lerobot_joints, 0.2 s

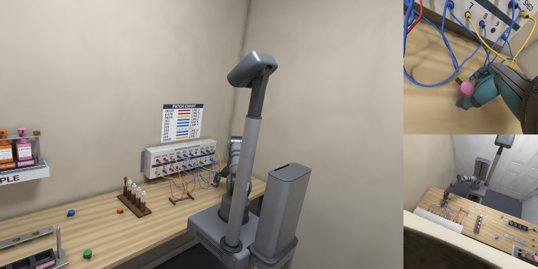R joints 43 55 -7 87 -95 -26 94, 481 -337 19, 13 23 -97, 86 -51 0, 36, tips 13 6 105, 12 73 105, 5 37 62. Torso joints 579. Base. Camera -483 806 777, 69 -68 -26, -68 -73 11
{"j1.pos": 43.1, "j2.pos": 55.3, "j3.pos": -6.8, "j4.pos": 87.3, "j5.pos": -94.9, "j6.pos": -26.4, "j7.pos": 94.3, "grip.pos": 45, "thumb_x.pos": 12.6, "thumb_y.pos": 6.1, "thumb_z.pos": 104.7, "index_x.pos": 12.5, "index_y.pos": 72.6, "index_z.pos": 105.4, "middle_x.pos": 5.0, "middle_y.pos": 36.5, "middle_z.pos": 62.1, "t1.pos": 579.1, "forward.pos": 0.0, "left.pos": 0.0, "turn_left.pos": 0.0}

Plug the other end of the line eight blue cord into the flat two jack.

{"j1.pos": 43.3, "j2.pos": 56.2, "j3.pos": -6.3, "j4.pos": 86.8, "j5.pos": -94.1, "j6.pos": -26.0, "j7.pos": 93.3, "grip.pos": 45, "thumb_x.pos": 12.8, "thumb_y.pos": 5.7, "thumb_z.pos": 104.1, "index_x.pos": 12.5, "index_y.pos": 72.7, "index_z.pos": 105.4, "middle_x.pos": 5.1, "middle_y.pos": 36.5, "middle_z.pos": 62.2, "t1.pos": 579.1, "forward.pos": 0.0, "left.pos": 0.0, "turn_left.pos": 0.0}
